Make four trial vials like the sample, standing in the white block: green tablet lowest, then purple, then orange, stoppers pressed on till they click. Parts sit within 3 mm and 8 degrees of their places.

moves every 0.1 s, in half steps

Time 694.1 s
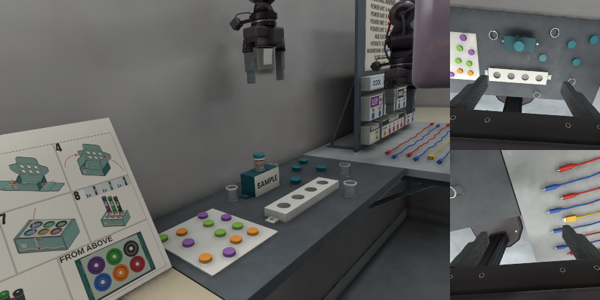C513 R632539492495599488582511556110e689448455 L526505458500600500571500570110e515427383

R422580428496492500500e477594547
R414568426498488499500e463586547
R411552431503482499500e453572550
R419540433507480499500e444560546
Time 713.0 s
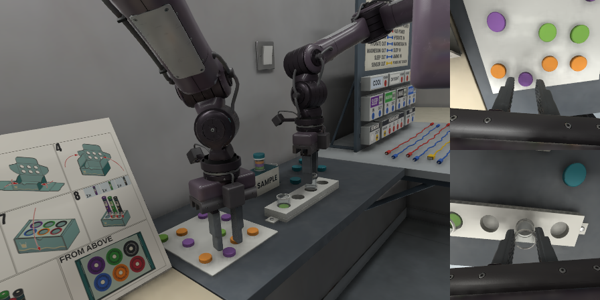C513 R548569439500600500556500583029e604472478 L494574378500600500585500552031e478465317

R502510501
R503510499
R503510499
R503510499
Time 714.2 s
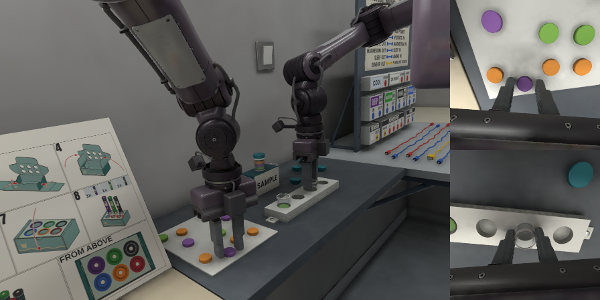C513 R548573439500600500556500583029e603475478 L495578378500600500585500552031e478467319

hold
hold
R502498501500500500511 L502498501500500500489
hold
hold
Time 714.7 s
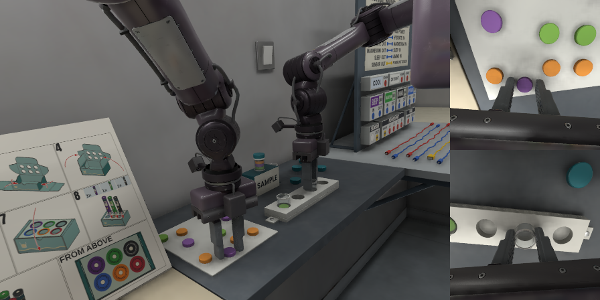C513 R548573439500600500556500583029e603475478 L494578378500600500585500552031e478467319

R503500499
hold
hold
R503496499 L503494499
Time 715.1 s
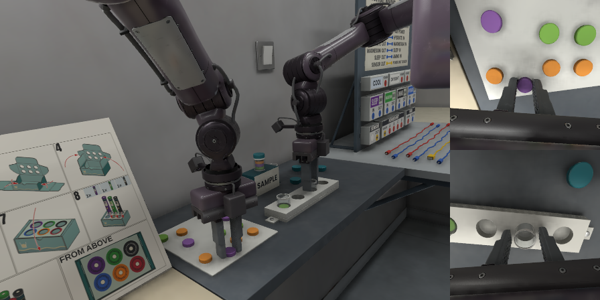C513 R548573439500600500556500583040e603475477 L494578378500600500585500552023e478467319

R503480499 L510476507
R503464504 L521458521
R496464521501500503500 L537452543
R487470545 L553456564e492486574
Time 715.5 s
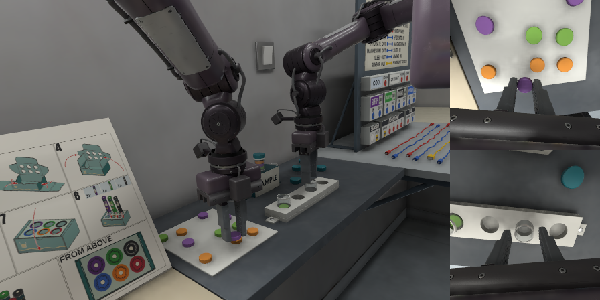C513 R548568440500600500556500583040e605472479 L497572381500600500585500552023e478465322

R479476568501500503500 L559466574e496490594
R472480582503500504500 L563476576e504494596
R469484589504500504500 L564482574e510502597
R469486589504500506500 L564486574e518502598
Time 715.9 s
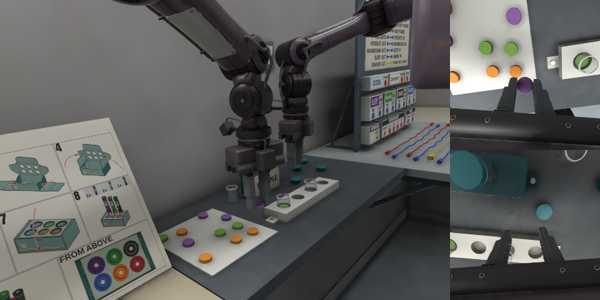C513 R541563458497600502556500583040e608468480 L512565400500600500585500552023e479464343

R470490588502500505500e497486501 L564492574
R470494588503500504500 L562496573
R467504589504500504500 L548508555
R472516582504500504500 L531516536
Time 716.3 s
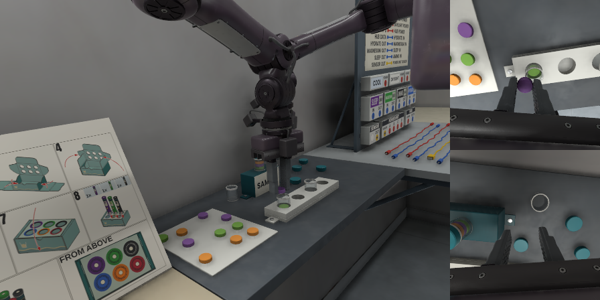C513 R534563479494600504556500583040e607466480 L525565415500600499585501552023e485466362

R479524556504500504500 L514510516
R487528530503500504500
R496518509
hold
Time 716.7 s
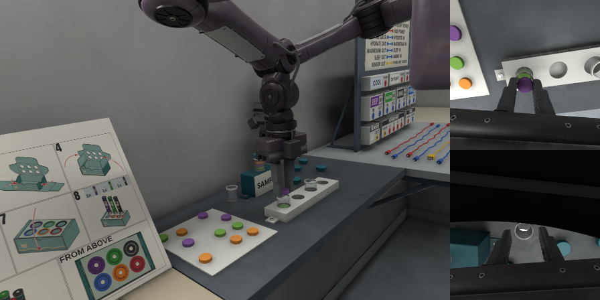C513 R531568488492600505556500583040e605469479 L527566418500600500585500552023e486467365

R501498498
hold
hold
hold
R500498496 L499500497
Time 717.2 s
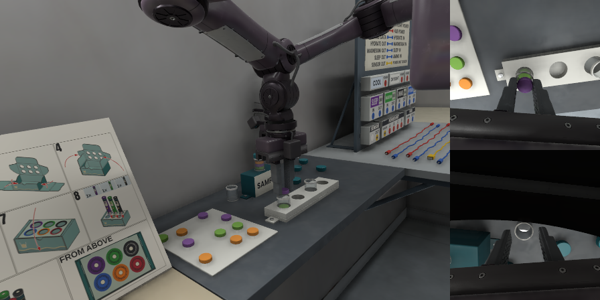C513 R531568488492599506556500583040e605469479 L527566418500600500585500552023e486467365

hold
hold
hold
R502522496 L499506497
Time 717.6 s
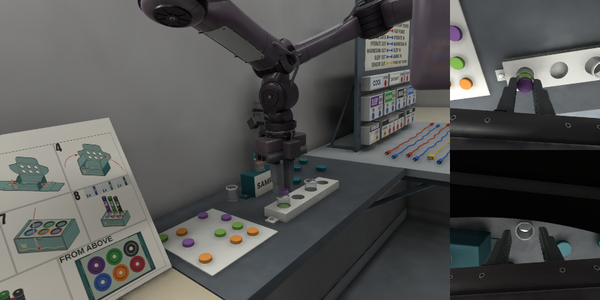C513 R531568488492599506556500583040e605469479 L527567418500600500585500552023e486467365

R502542496 L499512497
R502534496 L499510497
R501514498 L501506498
hold
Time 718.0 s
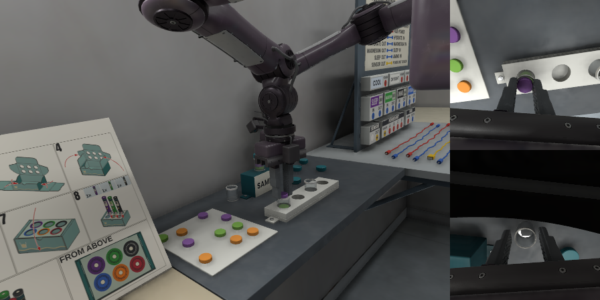C513 R531575488492599506556500583040e604473478 L526569418500600500585500552023e486468365

hold
R501498498502500501485 L502500496500500500508
hold
R501498498500500500500 L501500498
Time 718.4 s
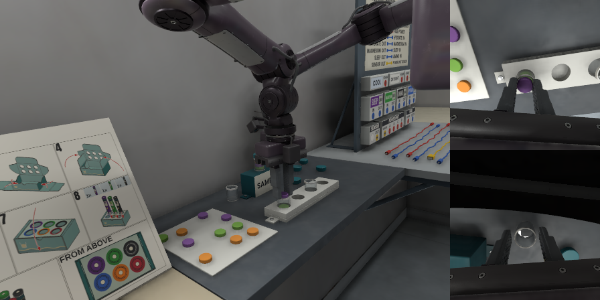C513 R531575488491599506556500583040e604473478 L526569418500600500585500552023e486468365

hold
hold
hold
R502494496e495494497 L497498496
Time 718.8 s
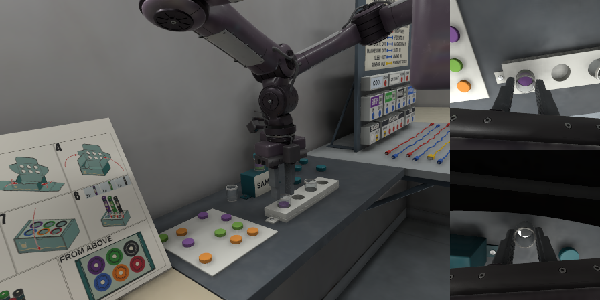C513 R531575487491599506556500583029e604473478 L526569418500600500585500552031e486468365

R504470493e499480502 L480492490
R505444485500498500500 L458484486
R512430459 L437486478
R519430431500496500500 L419490473e479480449
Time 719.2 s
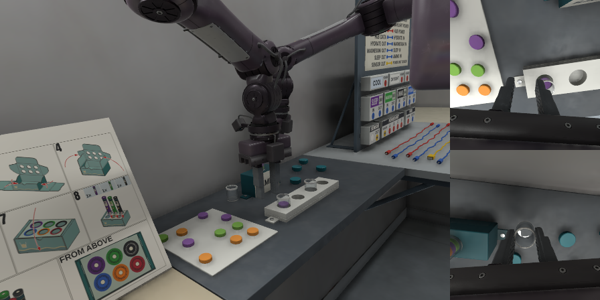C513 R532565483491599506555500583029e607467480 L518567415500600500585500552031e483466358

R522448411 L414496471e481484448
R523468400499496497500 L413498472e485490450
R521486396 L413502472e488492456
R517498394500496500500 L413504472
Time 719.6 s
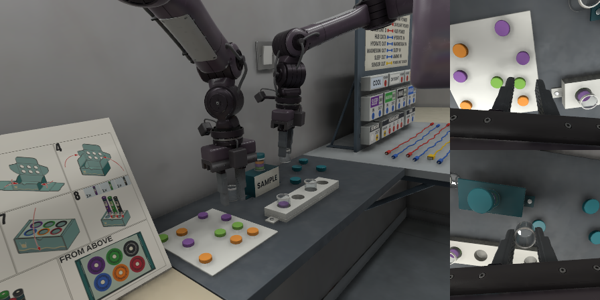C513 R536557462491599506553500585029e608464480 L498566409500600500585500552031e479463346

R516510392 L415506473
R513518393498496499500 L417508474
R507528396498496499500e449520477 L415512473
R501536404500496500500 L421520474
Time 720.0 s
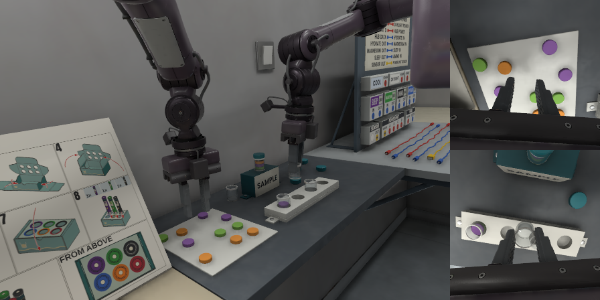C513 R538562436491599506550500587029e600468477 L476570403500600500585500552031e478463339

R499540430 L443524480
R500536460 L468526488e499508511
R502522483 L487516496
R504506497499498502500
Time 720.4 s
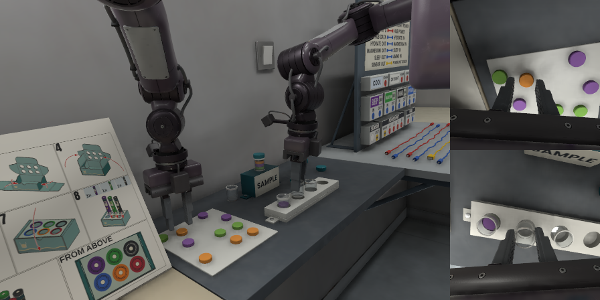C513 R537569428491599506549499587029e593473472 L469574401500600500585500552031e478465338

hold
hold
hold
hold
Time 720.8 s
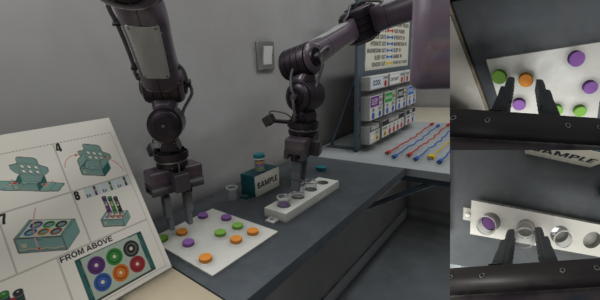C513 R537569428491599505548500587029e593473472 L469574401500600500585500552031e478465338

L504498500
R503500504 L506498501
hold
hold
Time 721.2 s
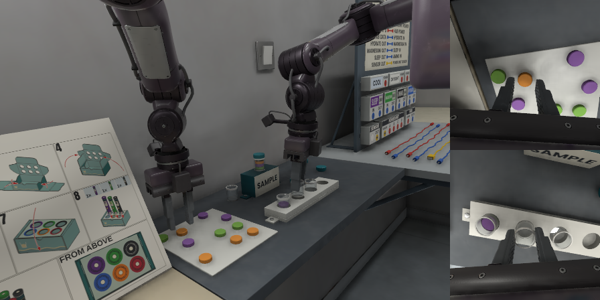C513 R537569428491599505548500587029e593473473 L469574401500600500585500552031e478465338

R503498499
hold
R503500499
R503504499
R503506499
R502508501
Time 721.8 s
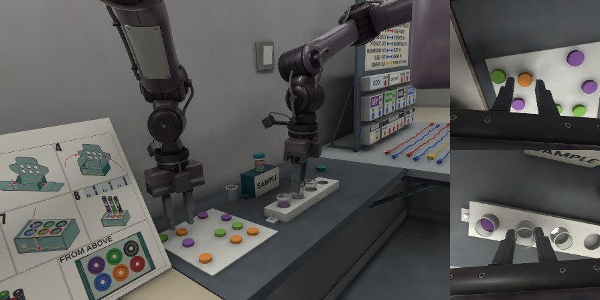C513 R537570428491599505548500587029e593474472 L469574401500600500585500552031e478465338

R502510501
R503510499
R503510499
R503510499
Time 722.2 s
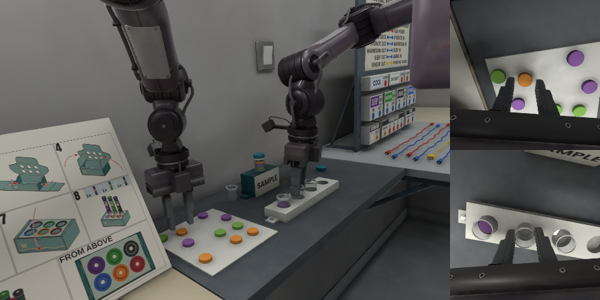C513 R537572428491599505549500587029e593475472 L469574401500600500585500552031e478465338

R503506499
hold
hold
L503512499
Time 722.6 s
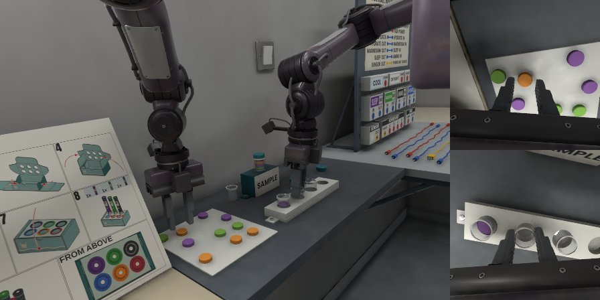C513 R537573428491599505548500587029e593476472 L469574401500600500585500552031e478465338

L503524499
L503520499
L502508501
L503502499
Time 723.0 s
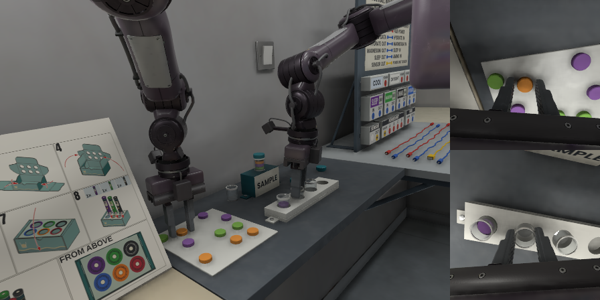C513 R537573428491599505548500587029e593476472 L469578401500600500585500552031e478467340

hold
L503498499
R503500499500500500511 L502498501500500500489
hold
hold
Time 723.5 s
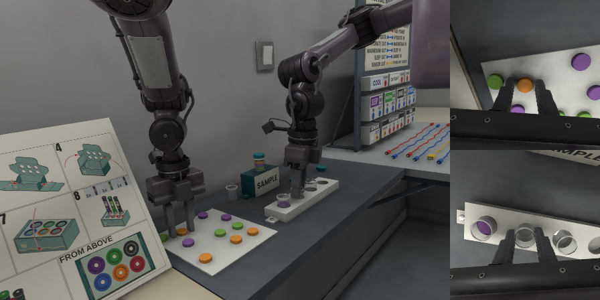C513 R537573428491599505548500587029e593476472 L469579401500600500585500552031e478467340

L503498499
hold
hold
hold
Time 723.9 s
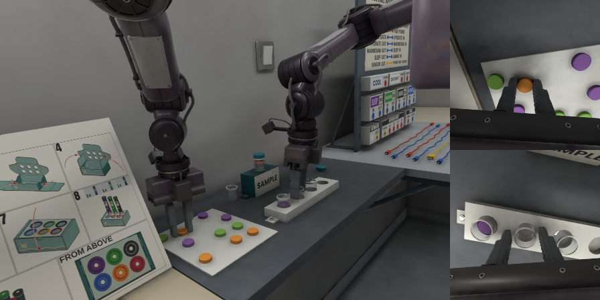C513 R537573428491599505548500587040e593476472 L469579401500600500585500552023e478467340

hold
R502496501 L506494501
R502480501 L520482505
R503464504500500500503 L538468510
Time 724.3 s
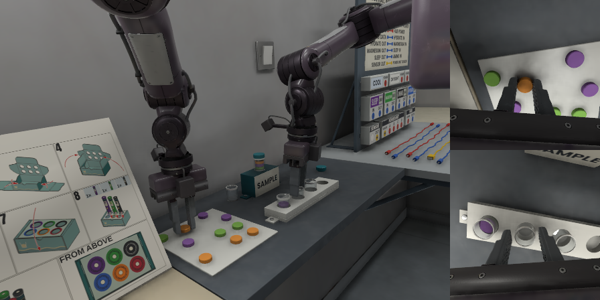C513 R537570429491599505548500588040e593475472 L472576402500600500585500552023e478467339

R507464517498500499500 L561464517
R511470537497502496500e521478515 L581468522
R514484565498500495500e532478521 L588472526
R514498583498500495500e540488522 L589476529
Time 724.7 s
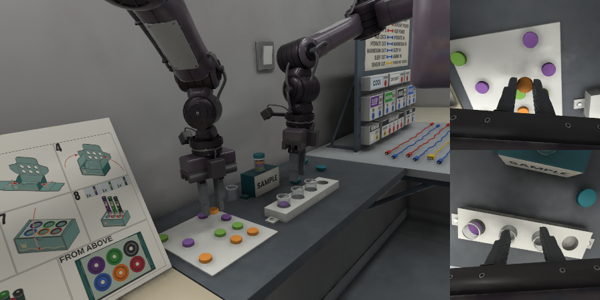C513 R539565439494600504549500587043e598470476 L489569407500600500585500552023e478464342

R516506589496500496500e545492522 L589480527
R517510587496500496500 L588482526e509496545
R515516586498500495500 L589484524e513498551
R515522581498500495500 L590486525e517504555
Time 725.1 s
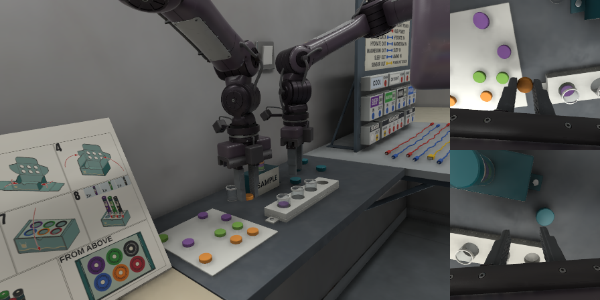C513 R542568457497600501549500587043e607469480 L506566412500600500585500552023e481464351

R513526560498500495500 L590490525e520508559
R508526538 L585494522e522508558
R504516515 L567502518
L546510512
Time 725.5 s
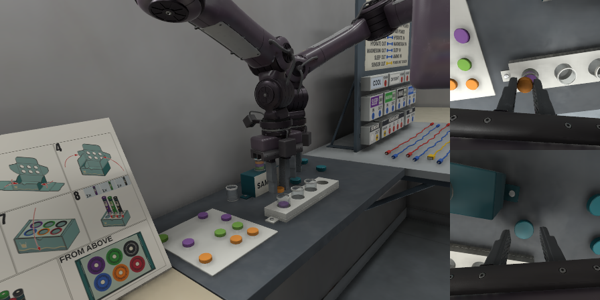C513 R544573466500600500549500587043e609470480 L526566418500600500585500552023e485466363

L522508504
L505502498
hold
hold
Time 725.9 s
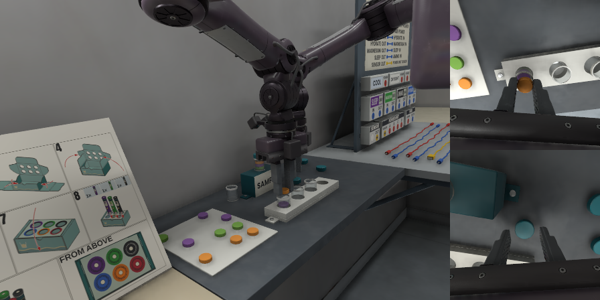C513 R544573466500600500549500587043e609470480 L527567418500600500585500552023e486467365

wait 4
L499500497
hold
hold
L501498498
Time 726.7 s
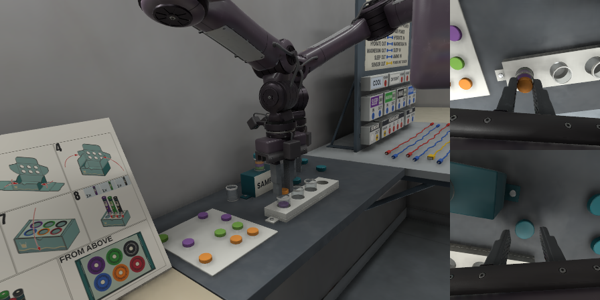C513 R544573466500600500549500587043e609470480 L527567418500600500585500552023e486467365

R502508496 L501502498
R502524496 L499508497
R501528498 L499510497
R500518500 L501506498
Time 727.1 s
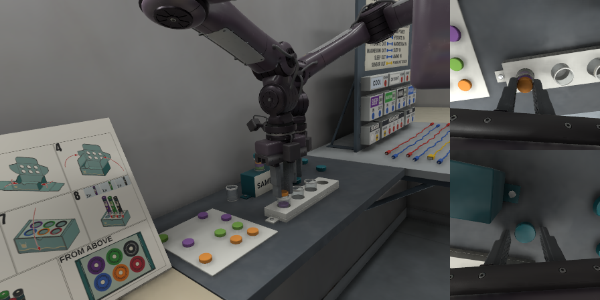C513 R544577466500600500549500587043e608473480 L527568418500600500585500552023e486468365

R501508498500500500500 L504504497
hold
hold
R501498498500500500478 L501498498500500500510
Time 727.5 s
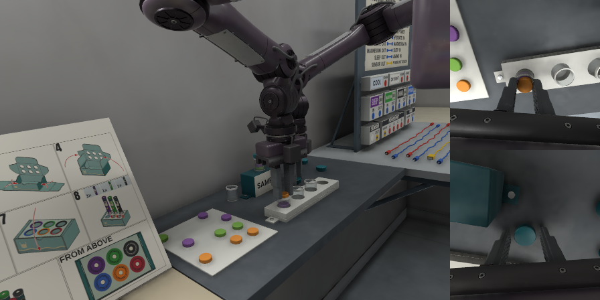C513 R544579466500600500549500587043e607474479 L527569418500600500585500552023e486468365

R501498498 L501498498500500500508
hold
hold
hold
